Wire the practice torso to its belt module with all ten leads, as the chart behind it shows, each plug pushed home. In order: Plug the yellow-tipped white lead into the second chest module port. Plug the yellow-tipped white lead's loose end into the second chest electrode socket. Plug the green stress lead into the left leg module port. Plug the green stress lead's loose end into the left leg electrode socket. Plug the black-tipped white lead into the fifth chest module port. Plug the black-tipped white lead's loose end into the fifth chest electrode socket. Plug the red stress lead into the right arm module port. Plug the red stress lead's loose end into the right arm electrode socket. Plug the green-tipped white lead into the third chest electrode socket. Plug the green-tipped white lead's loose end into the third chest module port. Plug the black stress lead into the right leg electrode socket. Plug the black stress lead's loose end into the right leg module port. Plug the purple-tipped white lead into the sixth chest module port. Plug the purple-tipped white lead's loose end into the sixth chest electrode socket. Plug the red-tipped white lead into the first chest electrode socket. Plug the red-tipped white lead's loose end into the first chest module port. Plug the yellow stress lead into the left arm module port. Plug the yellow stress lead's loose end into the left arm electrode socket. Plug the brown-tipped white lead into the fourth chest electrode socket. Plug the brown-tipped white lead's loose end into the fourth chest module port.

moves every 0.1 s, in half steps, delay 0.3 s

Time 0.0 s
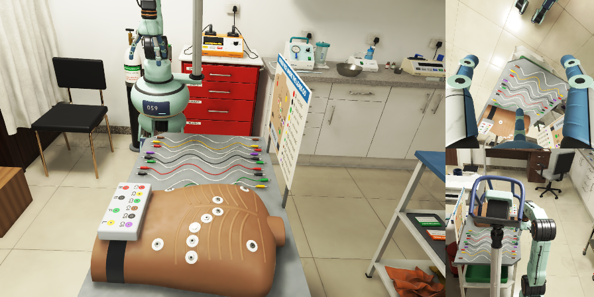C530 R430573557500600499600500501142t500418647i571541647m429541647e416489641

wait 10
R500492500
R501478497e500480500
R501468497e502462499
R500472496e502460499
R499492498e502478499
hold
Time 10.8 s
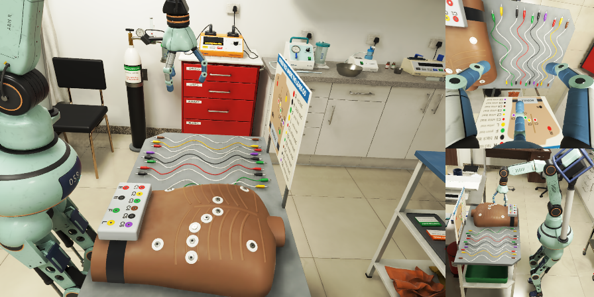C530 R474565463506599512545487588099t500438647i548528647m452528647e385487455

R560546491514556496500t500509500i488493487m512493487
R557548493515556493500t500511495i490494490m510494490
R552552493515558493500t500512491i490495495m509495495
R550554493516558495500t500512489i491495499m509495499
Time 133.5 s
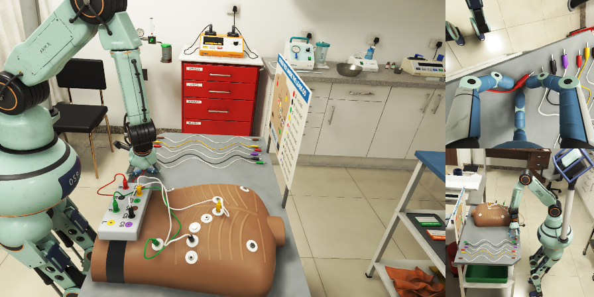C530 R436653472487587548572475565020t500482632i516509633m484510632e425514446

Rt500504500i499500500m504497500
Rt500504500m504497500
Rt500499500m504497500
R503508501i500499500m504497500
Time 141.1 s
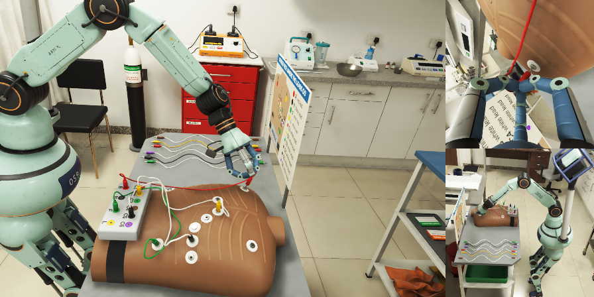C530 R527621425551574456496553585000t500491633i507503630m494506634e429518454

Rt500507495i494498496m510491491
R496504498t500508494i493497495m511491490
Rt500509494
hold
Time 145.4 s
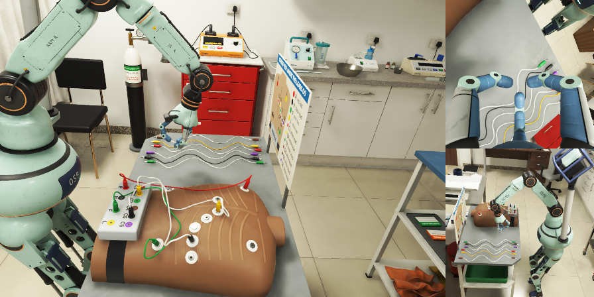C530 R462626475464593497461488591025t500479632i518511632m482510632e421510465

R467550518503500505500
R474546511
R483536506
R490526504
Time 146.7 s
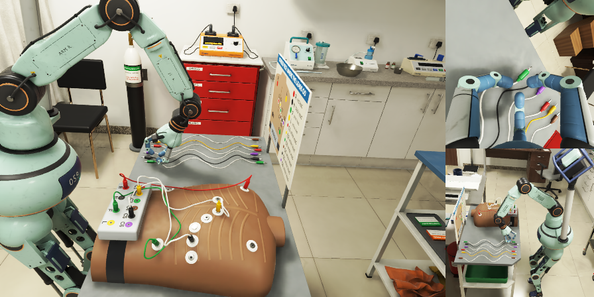C530 R445647485450587502461475589025t500479632i518511632m482510632e429521471

R492520503
R498516501
R500508500
Rm499500501
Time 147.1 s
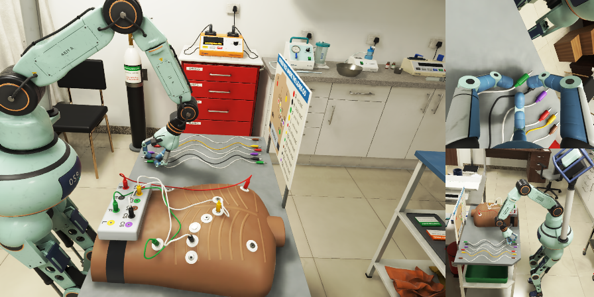C530 R442652486450587499455475586025t500479632i518511632m482510632e430523473

Rt500500501
hold
Rt500505501i496497500m503497501
R497504499
R496506500t500504500i496498500m503497500
R498508501t500504500i496498500m503497501
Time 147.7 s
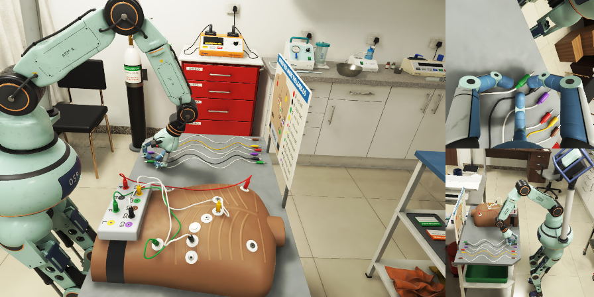C530 R442653486451587499455476586024t500480632i518511632m483511632e431524473

R498508501t500504500i496498500m503497501
R498508501i498499500m503498501
R497510499t500504500i499500500m503497501
Rt500504500m503497500
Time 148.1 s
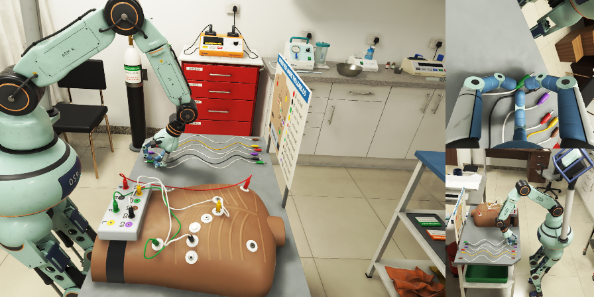C530 R442653486451587499455476586014t500485632i514508633m488508632e431524474

Rt500499501i500500501m501499501
Rt500501499i497498499m502497499
Rt500503498i495497498m504496497
hold
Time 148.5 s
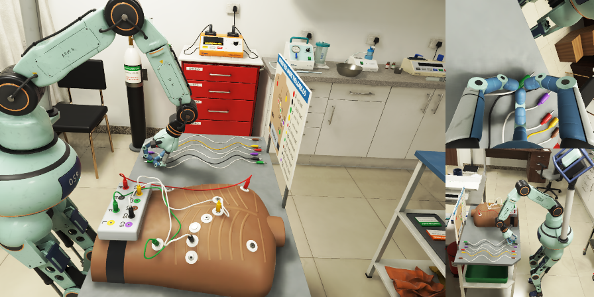C530 R442653486450587499455476586009t500489632i514508632m492506632e431524474

hold
R499500498i495497498
R499492498
R499482498499498498500
R500476500t500504498i497498499m505496497
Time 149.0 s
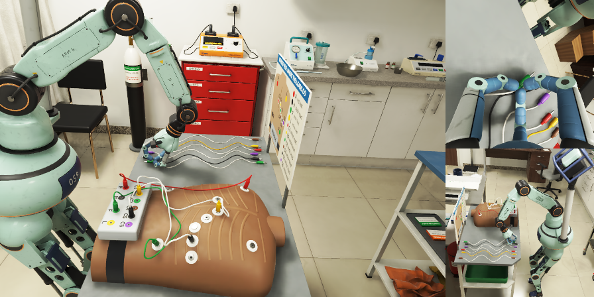C530 R442653486451587499455476586007t500489632i513507631m492506632e431524473

R500476500500500500500m506495496
R500476500t500505497i497498498m507495495
R500482500t500506496i496498498m507494494
R500486500m507494494
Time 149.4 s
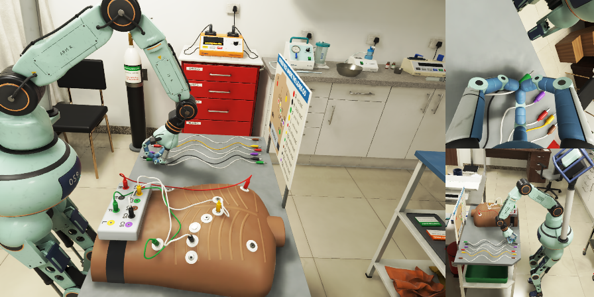C530 R442649486451587498454476586003t500490632i509505630m493506633e429521473

hold
hold
hold
hold
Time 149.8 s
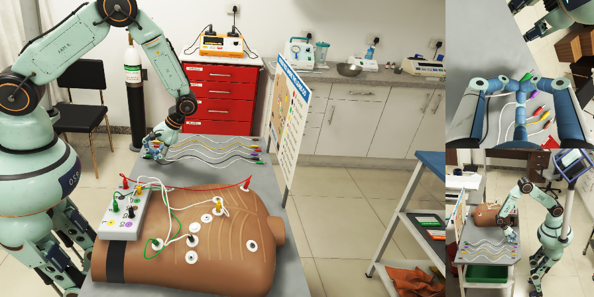C530 R442646486451587498454476586001t500491632i507504629m493506633e427518472

hold
R502480496
R505458492
R509442480497506495500
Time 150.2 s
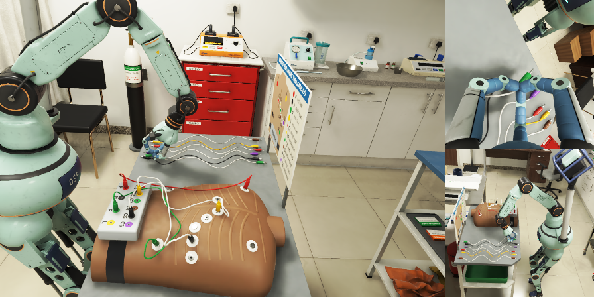C530 R442646486451587498454476586001t500491632i507504629m493506633e427518472

R515432467493512488500
R522426451490516480500
R528426438488520477500t500506496i497498498m508493493
R533430428486524473500t500507496i496498498m509492493
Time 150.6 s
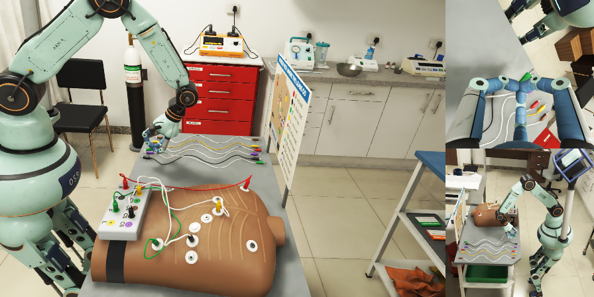C530 R444636482454589498457479588001t500491632i507504629m494506633e423513470

R536436421483526468500i495497497m510492492
R537444419481530465500t500508495i494497496m510491491
R536452421481530465500m510491491
R539456419480530463500
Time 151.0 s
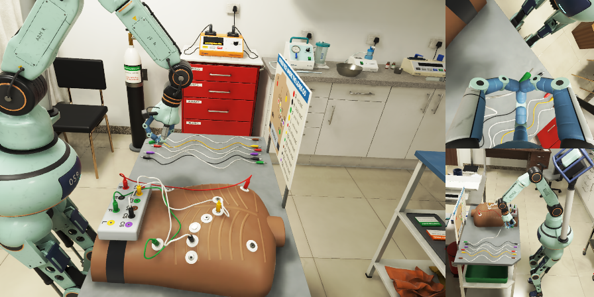C530 R451620468471596496469494595001t500492632i507504629m494507633e410500462

R538460420480532463500
R538464420480532463500
R537468419480532463500
R539470419479532462500
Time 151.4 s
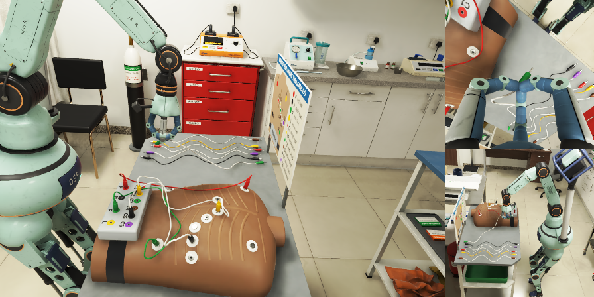C530 R460610450496599487493513599001t500492632i507503629m494507633e397492456

R539472419479532462500
R541474418480530463500
R542476415480530463500
R544478412479532462500
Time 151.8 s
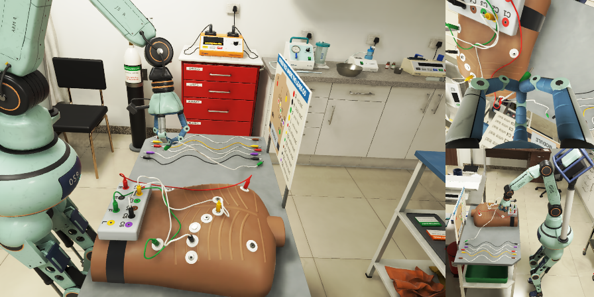C530 R468602431518594471523525594001t500492632i507503629m494507633e390489454

R548480410479532462500
R549482408481528465500
R549486408483526468500
R549494408485524472500
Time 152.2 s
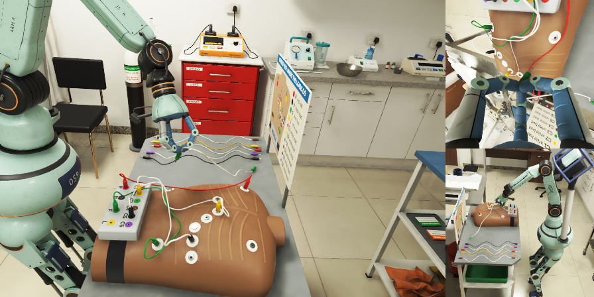C530 R478597412533581452552527581001t500492632i507503629m494507633e391489452

R549504411486520473500
R542526427488514481500
R534548448494508490500
R524556474
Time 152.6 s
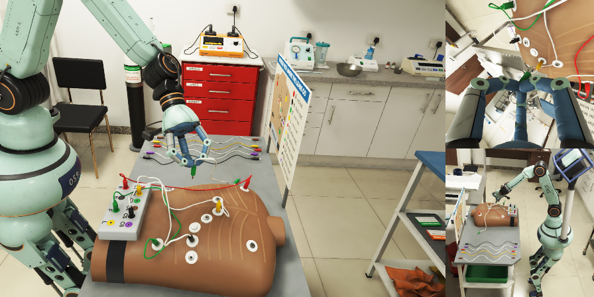C530 R488594391539567437571521567001t500492632i507503629m494507633e399494447

R512556493
R506548501t500507496i495498497m509492492
R502534503t500506496i496499498m507492493
R501520502
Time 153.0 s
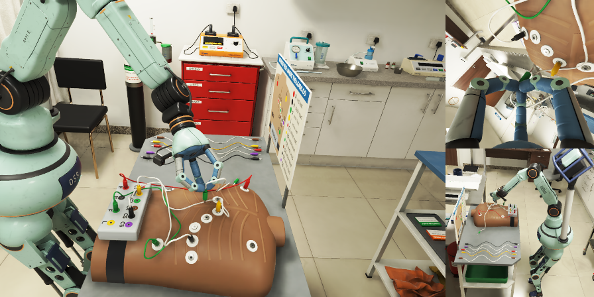C530 R495603381539562433576519562001t500492632i507503629m494507633e410501442

R501506502
hold
hold
hold
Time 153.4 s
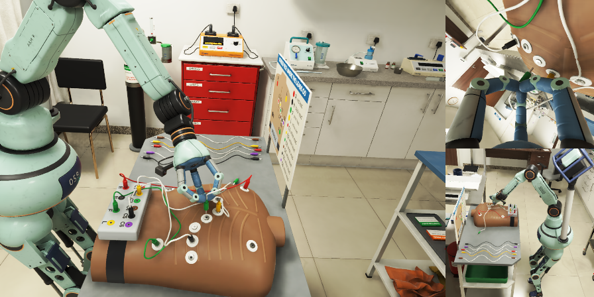C530 R495609382540562432576519562001t500492632i507504630m494507633e415505441

hold
hold
R498502501
R497506502501500497500
R495508503
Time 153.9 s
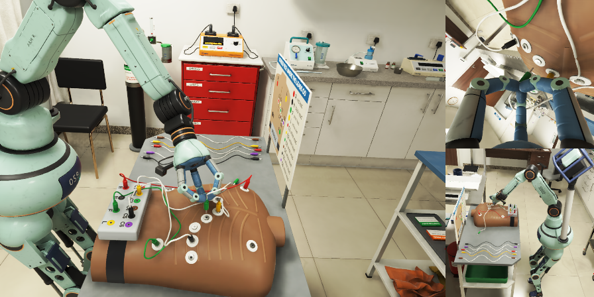C530 R495609382540562432576519562001t500492632i507504630m494507633e415505441

R495508503501500497500
R495508503502500496500
R495510503
R497508499
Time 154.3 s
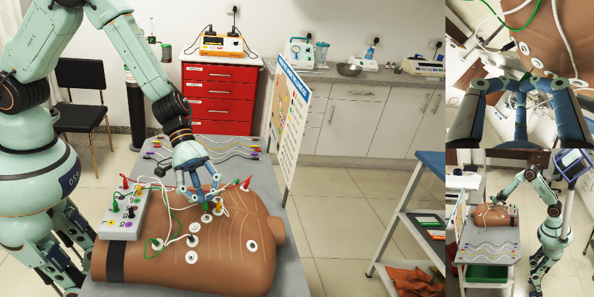C530 R494611382540562433576518562001t500492632i507504630m494507633e415505441

R503504498
R505504497
R505504497
R507502496
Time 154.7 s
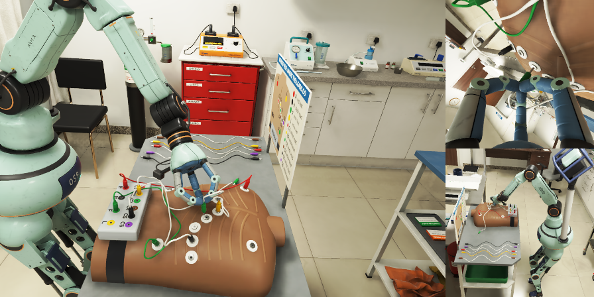C530 R494612383541562433577516562001t500492632i507504630m494507633e416506441

R505502497
R505502497
R503502498
R502502499
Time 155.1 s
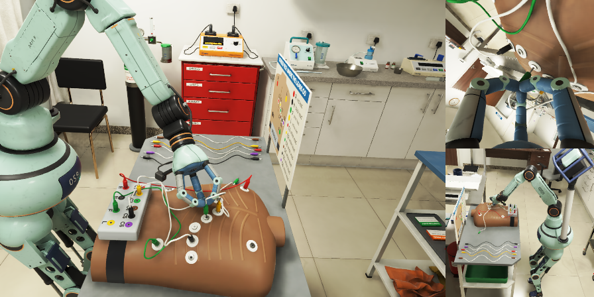C530 R495613382541562433577516562001t500492632i507504630m494507633e417507440

R502504499
R501504502
R499504503
R497504502
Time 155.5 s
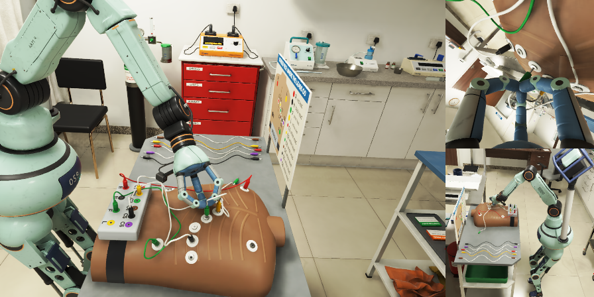C530 R496613382541562433577516562001t500492632i507503629m494507633e417507440

R497506502i496498498m508492493
Rt500507495i495497497m509491492
Rt500508495i494497496m510491491
Ri493497495m511491490
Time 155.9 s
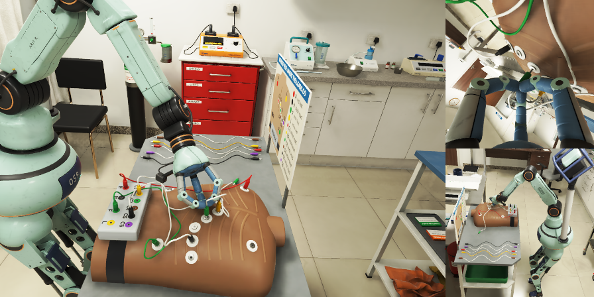C530 R495614382541562433577516562001t500492632i507504630m494507633e418507440

hold
hold
hold
hold
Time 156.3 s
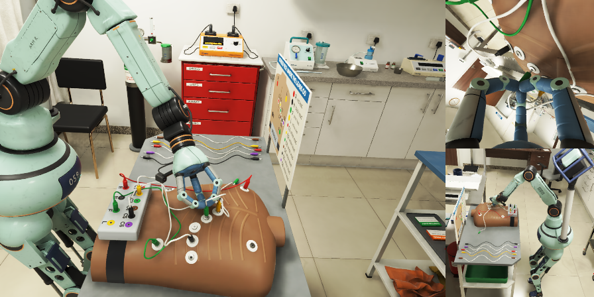C530 R495614382541562433577516562000t500492632i507503630m494507633e418507440

R500508500
R500510500
R501512502
R503510501
R502512499
